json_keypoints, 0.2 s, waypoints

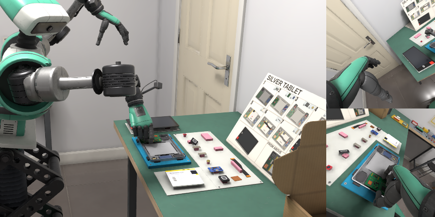R 468 -139 865, 17 12 -98, 3 -99 -11, 25, tips 16 20 106, 16 74 108, 6 45 64, -10 42 58, -22 41 52. L 400 208 1167, 0 0 -100, -100 0 0, 96, tips 15 12 123, 21 -106 124, 4 -106 125, -13 -107 122, -28 -104 102. Base. Camera 83 -1512 1494, 29 90 -33, 96 -29 3
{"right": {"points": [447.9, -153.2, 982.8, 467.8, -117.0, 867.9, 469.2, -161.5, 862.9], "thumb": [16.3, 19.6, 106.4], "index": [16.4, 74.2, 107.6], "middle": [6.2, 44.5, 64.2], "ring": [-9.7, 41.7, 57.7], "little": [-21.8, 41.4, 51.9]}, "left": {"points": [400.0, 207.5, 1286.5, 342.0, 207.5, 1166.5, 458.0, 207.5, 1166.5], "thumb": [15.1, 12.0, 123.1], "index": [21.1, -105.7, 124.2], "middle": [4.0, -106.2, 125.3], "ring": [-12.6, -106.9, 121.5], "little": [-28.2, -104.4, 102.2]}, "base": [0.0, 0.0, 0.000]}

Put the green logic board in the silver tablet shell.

{"right": {"points": [448.2, -153.1, 981.7, 468.1, -124.5, 866.0, 469.1, -154.0, 862.6], "thumb": [16.5, 23.3, 105.5], "index": [17.2, 70.8, 106.7], "middle": [6.2, 44.6, 64.2], "ring": [-9.8, 41.5, 58.0], "little": [-21.2, 40.6, 52.4]}, "left": {"points": [400.1, 207.8, 1286.5, 342.1, 207.7, 1166.4, 458.1, 207.7, 1166.5]}, "base": [-0.2, 0.2, 0.000]}
